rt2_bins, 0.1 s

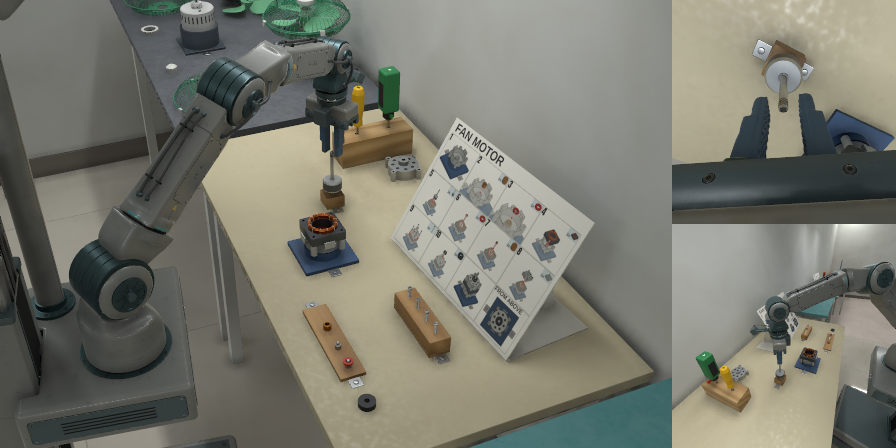R 543 399 148, 0 0 -100, 65 -76 0, 24. Base. Camera 184 -1167 1112, 18 79 -59, 97 -23 -1

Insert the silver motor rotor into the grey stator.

0 128 128 121 128 128 128 200 128 128 128
